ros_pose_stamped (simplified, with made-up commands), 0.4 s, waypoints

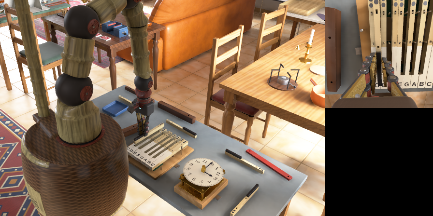R 400 97 97, -1 0 -100, 15 -99 0, 10. Base. Camera -385 -969 1095, 54 64 -54, 77 -64 2
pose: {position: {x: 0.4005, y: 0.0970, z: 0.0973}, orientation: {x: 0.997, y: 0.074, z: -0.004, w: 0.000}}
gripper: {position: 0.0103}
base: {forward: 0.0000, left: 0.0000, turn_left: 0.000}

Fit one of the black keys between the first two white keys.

pose: {position: {x: 0.4025, y: 0.0957, z: 0.0938}, orientation: {x: 0.997, y: 0.070, z: -0.003, w: -0.012}}
gripper: {position: 0.0000}
base: {forward: 0.0001, left: 0.0000, turn_left: 0.000}
